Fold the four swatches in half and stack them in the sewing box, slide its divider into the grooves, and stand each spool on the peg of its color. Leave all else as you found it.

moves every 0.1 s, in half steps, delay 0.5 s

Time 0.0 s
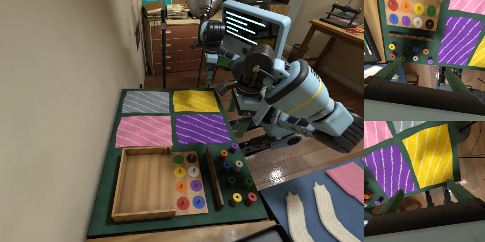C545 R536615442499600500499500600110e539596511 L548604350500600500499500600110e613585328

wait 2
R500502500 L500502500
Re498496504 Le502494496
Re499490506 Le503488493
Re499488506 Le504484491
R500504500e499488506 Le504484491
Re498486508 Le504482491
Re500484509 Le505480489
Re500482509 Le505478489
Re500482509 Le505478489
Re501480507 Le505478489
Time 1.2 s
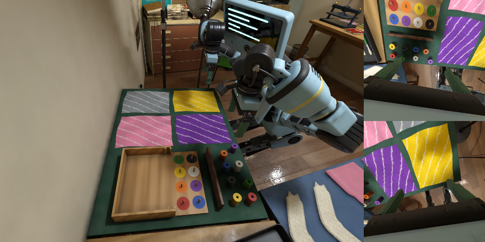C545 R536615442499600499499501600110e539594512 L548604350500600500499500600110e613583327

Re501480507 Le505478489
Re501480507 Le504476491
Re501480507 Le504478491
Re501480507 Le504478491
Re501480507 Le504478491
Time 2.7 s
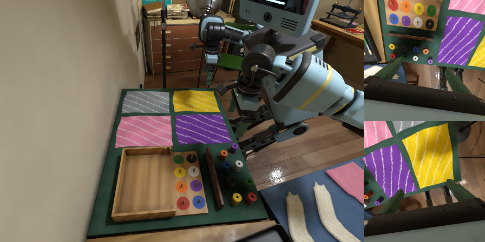C545 R536616441499600499499501600110e540579517 L548604350500600500499500600110e617566320

hold
hold
R498502504500496500500e501492507
R497504507500490500495e502486510
R496506509500484500500
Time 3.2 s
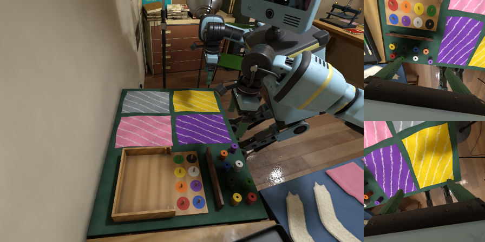C545 R536615442499600499499501600110e540578518 L548604350500600500499500600110e617565320

R496512514500480500493
R494514517500474500500
R492516521500468500494
R494518522500466500500
R493518523501464498494
R493518525501462498500
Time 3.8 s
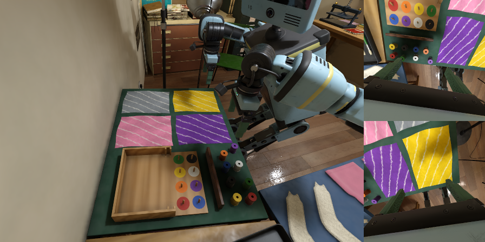C545 R535616443499600499492501600105e540576519 L548604350500600500499500600110e617565320

R491520524500462500495
R491520524500462500500
R493520525500462500494
R493520525500464500500e501508522
R493518523500464500494
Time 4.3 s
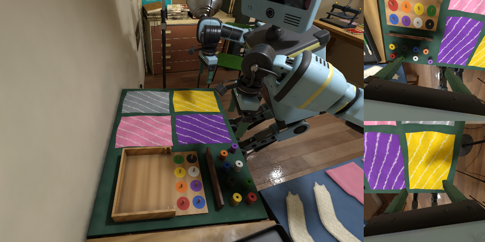C545 R534621449500600499461501592089e539582526 L548604350500600500499500600110e617565320

R493518523500462500500
R493520523500462500495
R491520524500462500500
R491520524500462500494
R493520525501462498500
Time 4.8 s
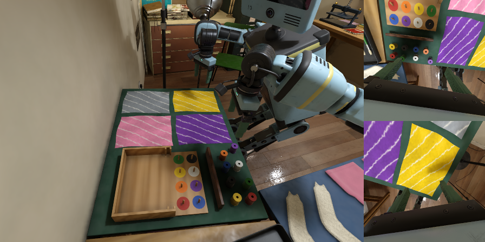C545 R531626455500600499434500575078e539586531 L548604350500600500499500600110e617565320

R493520525503464499494
R491518524500464500500
R492518523500462500495
R493518523500464500500
R494518522500468500497e505504522
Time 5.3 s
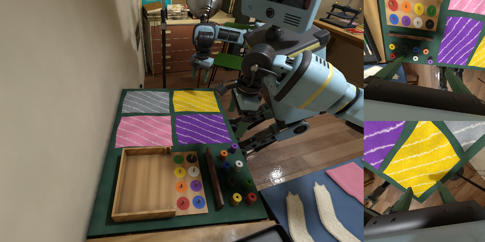C545 R529631461500600499412500547061e540590538 L548604350500600500499500600110e617565320

R493516519500472500500
R495512515500476500500
R497508512500482500500
R498506508500488500500
hold
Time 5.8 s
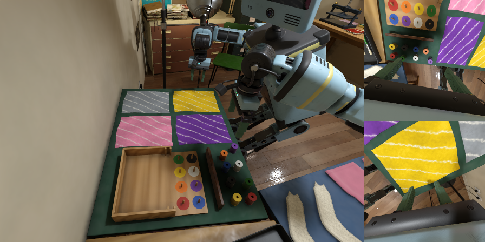C545 R527637468500600500401500511047e541594545 L548604350500600500499500600110e617565320

hold
hold
hold
L500502500502500501500
L501506498504500502500
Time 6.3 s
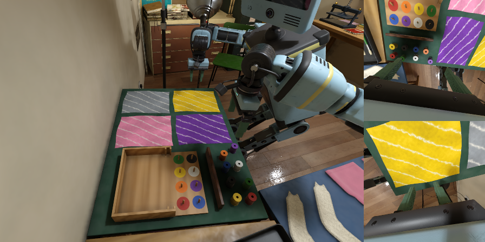C545 R526640472500600500400500493047e542595547 L548604350500600500499500600110e617565320

L501512494506500501500e505514494
L501516494506500501500e508516493
L501522494508502502500e507528490
L500528496513502501500e508538488
L497532496514502502500e503544488
L496536500514504502500e501552487
L492540507516508503500e499556488
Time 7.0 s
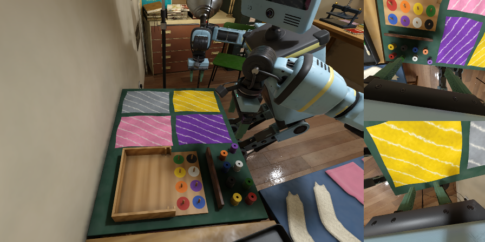C545 R526639472500600500400500493047e542595547 L548605349500600503499497600110e618567319

L489544515517510501500e489560490
L484548524519512502500e484564492
L479550535518514504500
Re499500502 L474548545518518504500e467566500
L472548555518522504500
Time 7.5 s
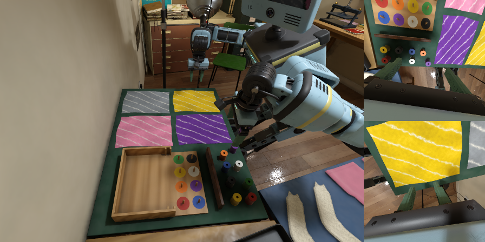C545 R526640472500600500400500493047e542595547 L548613348498599514501486599110e619577316

L465542570519528507500e447566510
L465540579517530506500e440560516
L465532588514532507500e430548522
L468526597509536509500e426538525
L469520603507538510500e418528532
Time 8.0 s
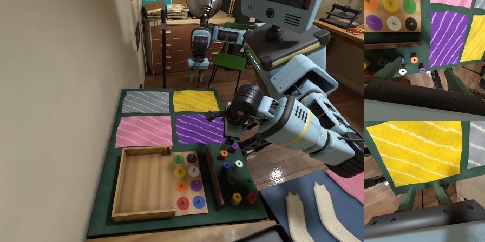C545 R526639472500600500400500493047e542595547 L543626356498595531514470594110e614595314

L472514606504540511500e416518538
L478510607501540512500e416510542
L484506605499542513500e417496545
L488502600495542511500e417484549
L493500594491540514500e423474552
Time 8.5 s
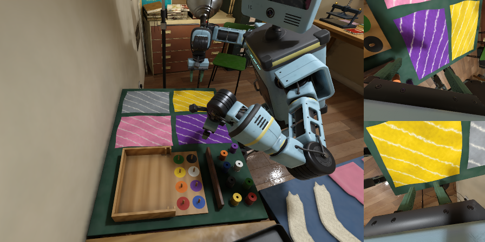C545 R526640472500600500400500493047e542595547 L534636378504590544542459581110e596609319

L497500587489540515500e429468553
L501500578487538514500e435460553
L502502567485536513500e441454554
L502502556482532514500e449454553
L503502546482530514500e460454548
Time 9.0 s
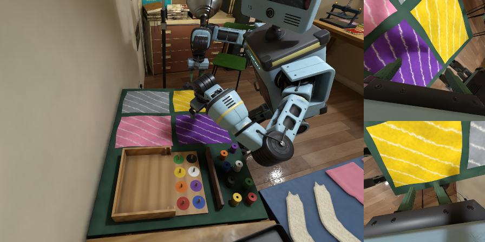C545 R526640472500600500400500493047e542595547 L528638407512591540573465558110e573610331

L503502537482528514500e466450548
L501502531483524512500e472456540
L500504524484520510500e477460540
L499502517487516509500e484466530
R498498499 L499500513488514507500e488466525
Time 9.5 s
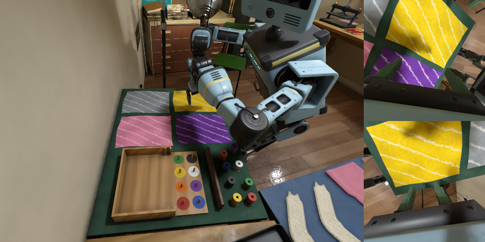C545 R526640472500600500400500493047e542595547 L528639427511597523593482533110e556600346

L501504507489510506500e491476520
L497498505493508506500
L501502503496504503500
hold
hold
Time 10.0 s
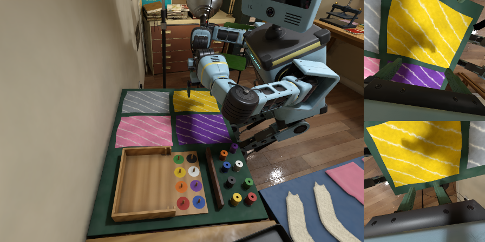C545 R526639472500600500400500493047e542594547 L528639435503600507599496513110e549588357

R500510500 L498508499500500500492
R498518499 L499518497500500500474
R497528496e501508498 L497528496e502510501
R497536496 L497534496500502500477e499508502
R499540497 L497538496
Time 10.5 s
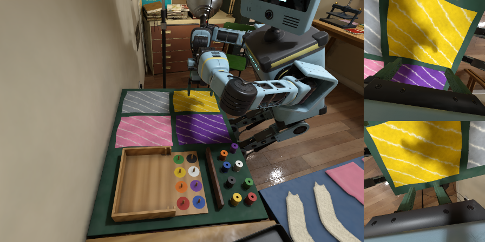C545 R526639472500600500400500493047e541595547 L528640436500600500600500508110e548584361

R499542497 L499542497498500499479
R499538497500498500500 L498538499
R498538499 L498538499500500500492
R500538500 L500538500
R500538500 L500536500
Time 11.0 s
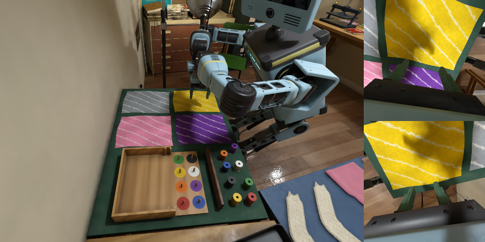C545 R525645471500600500400500493047e542597547 L528645435500600500600500507070e548586361

R500532500 L500530500
R500522500 L500522500
R500512500 L500512500
R500506500 L500506500
R500504500 L500504500
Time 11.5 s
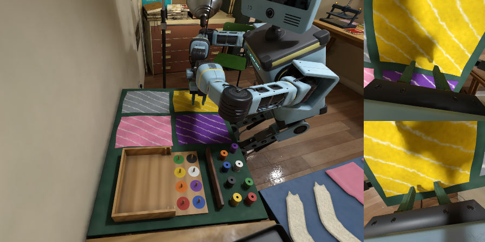C545 R525657471500600500400500492047e542605546 L528657435500600500600500507045e547593361

R500504500500500500497 L500504500
R500506500 L500504500
R502508501 L500504500
hold
R502508501501500498500
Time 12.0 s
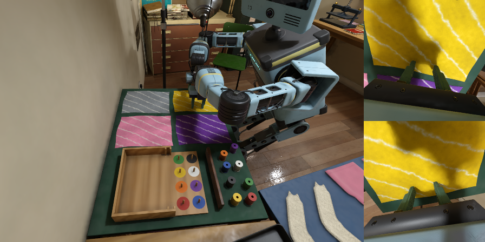C545 R525661471500600500400500492047e542607546 L528661435500600500600500507045e547595361

hold
hold
hold
hold
L498502499
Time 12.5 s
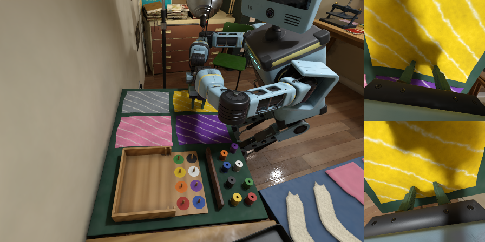C545 R525661471499600500400499493044e542607546 L528662435500600500600500507045e547596361

L498504499
L500506500
hold
L500504500
R502508501501500498494 L500504500500500500492
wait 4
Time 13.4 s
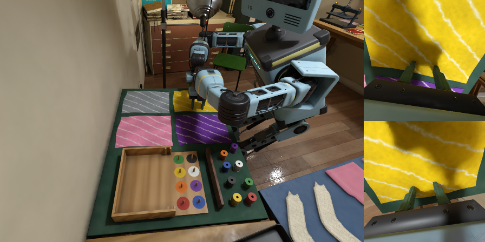C545 R525661471499600500400499493044e542607546 L528663435500600500600500507045e547596361

hold
R502508501501500498494 L500504500500500500496
hold
hold
hold
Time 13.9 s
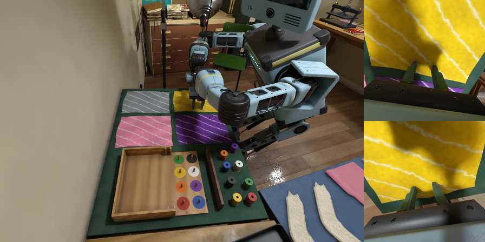C545 R525661471499600500400499493039e542607546 L528663435500600500600500507038e547596361

R502508501501500498494 L498504499500500500494
hold
R502508501501500498493 L498504499500500500494
hold
R504508502501500498495 L500504500500500500495
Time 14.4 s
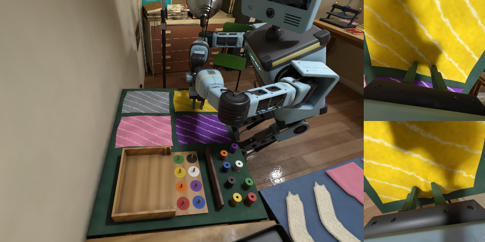C545 R525661471499600500400499493034e542607546 L528663435500600499600500507034e547596361

hold
R502508501501500498493 L500504500500500500494
hold
R502508501501500498495 L498504499500500500495
hold
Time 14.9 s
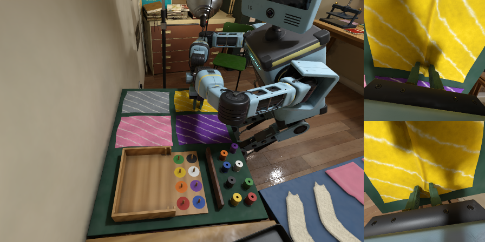C545 R525661470499600500400499493020e542607546 L528663435500600499600500507019e547596361

R502508501501500498495
L500504500500500500495
hold
hold
hold
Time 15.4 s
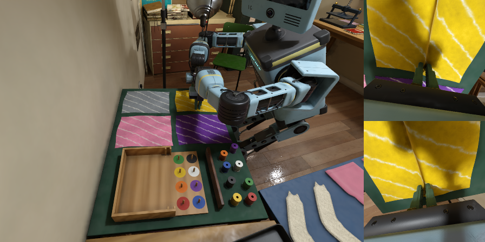C545 R525661470500600500400500493009e542607546 L528663435500600499600500507008e547596361

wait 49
R501500503 L500494500
R501488503 L500484500
R502470501e498476504 L498468499
R500456500 L501456498
R498448499 L501448498e503464499
R500444500 L501446498
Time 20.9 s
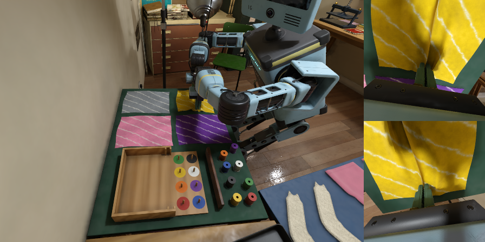C545 R525661470500600500400500493003e542607546 L528663435500600499600500507002e547596361

R499440502500500500500 L498442499
R500442500 L500444500
R500442500 L500442500
R498442499 L501442498
R498442499 L500442500
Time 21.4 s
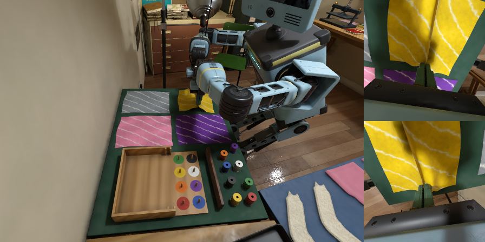C545 R525649471500600500400500493003e542599546 L528650435500600500600500507002e547589360

R500440500 L500442500
R500442500e502458496 L500442500e505468503
R500442500e504442500 L500442500e506462505
R500446500e507448499 L500446500e503478504
R500450500e505464498 L500452500e504476506
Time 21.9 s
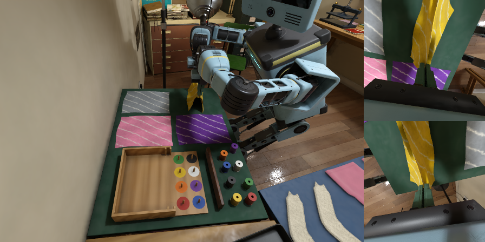C545 R525635470500600500400500493003e541593545 L528636435500600500600500507002e548583360

R498464499e504472495 L500466500
R500476500e504478500 L500476500
R500486500e504486502 L500486500
Re501494498
hold
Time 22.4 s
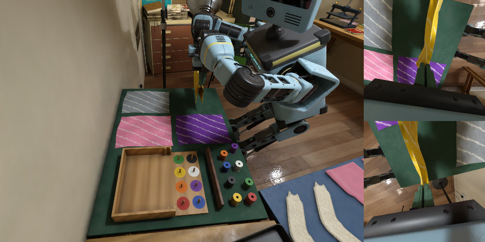C545 R525618471500600500400500493003e542580544 L528619435500600500600500507002e550574361

hold
hold
hold
hold
hold
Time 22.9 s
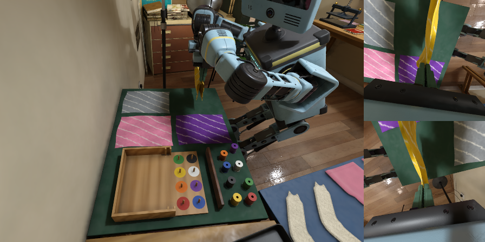C545 R525615470500600501400500493003e543577544 L528616435500600500600500507002e550572362

hold
hold
hold
hold
hold
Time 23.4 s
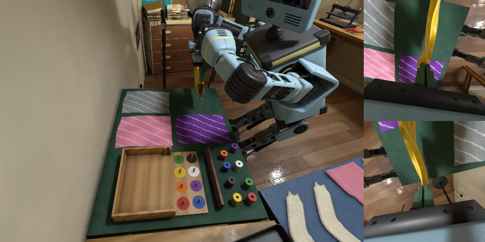C545 R525615470500600501400500493003e543576544 L528616435500600500600500507002e550572362

hold
hold
hold
hold
hold
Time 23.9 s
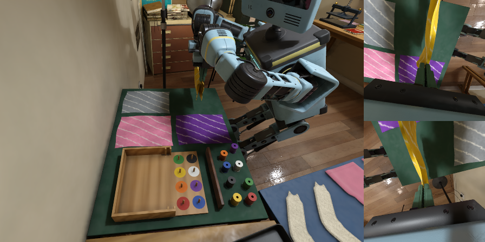C545 R525615470500600501400500493003e543576544 L528616435500600500600500507002e550572362

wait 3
B501502501
B504507505
B508512509
B512518512
B515523515
B518527518
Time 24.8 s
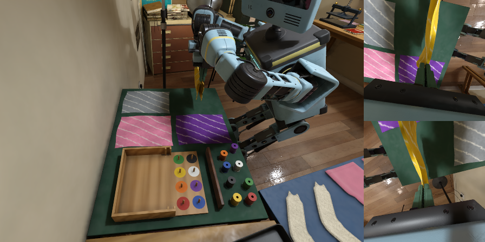C545 R525615470500600501400500493003e543576544 L528616435500600500600500507002e550572361

B520531521
B522534523
B523536525
B523536525
B523537525
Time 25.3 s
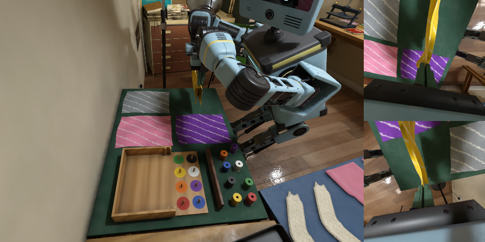C545 R519615457500600501401500489003e532576528 L523616421500600500599500511002e548572347

B523536525
B522535524
B521532522
B519529520
B516525517
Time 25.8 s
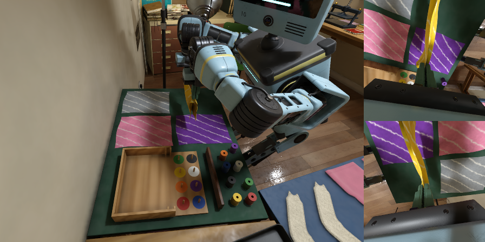C545 R509615430500600501402500481003e518576505 L516616395500600500598500519002e547572325

B513521514
B510516511
B507510507
B503504503
hold
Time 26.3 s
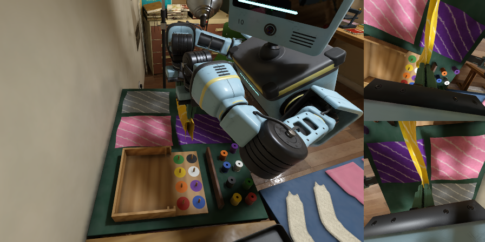C545 R501615400500600501404500472003e503576476 L511616365500600500596500527002e548572299

hold
hold
hold
hold
hold
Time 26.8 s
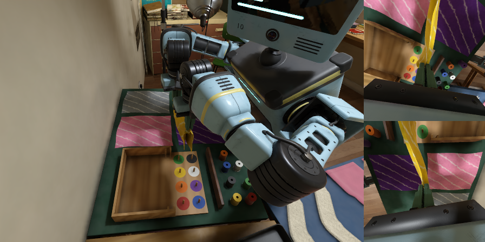C545 R499615387500600501405500469003e498576463 L510616353500600500595500531002e549572288

hold
hold
hold
hold
hold
